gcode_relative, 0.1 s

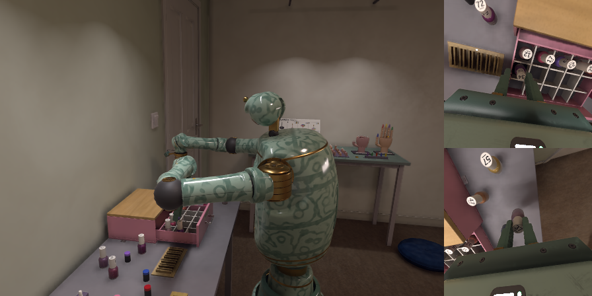R 576 -320 122, 1 0 -100, 1 -100 0, 20. L 463 73 119, 16 0 -99, 1 -100 0, 31. Base. Camera 97 1113 661, 17 -96 -23, -98 -18 1

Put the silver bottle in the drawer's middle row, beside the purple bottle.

T1 G91 G1 X-4.3 Y10.8 Z19.1 A0.0 B0.0 C0.0 S0.0
T2 G91 G1 X10.2 Y18.5 Z3.9 A0.0 B0.6 C0.0 S33.6
